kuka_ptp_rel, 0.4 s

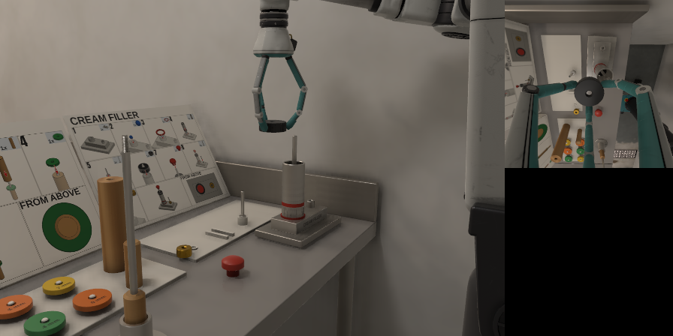R joints 82 70 -73 105 89 -100 -118, 531 -444 252, 1 -1 -100, -88 47 -1, 53, tips 0 -32 198, 29 17 199, -28 17 199. Torso joints 459. Base. Camera 1 391 371, 56 -80 -22, -82 -57 0

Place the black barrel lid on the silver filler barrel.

PTP_REL {A1 -1.77, A2 4.39, A3 0.15, A4 4.57, A5 0.24, A6 1.85, A7 -10.14}
GRIP(38.3)
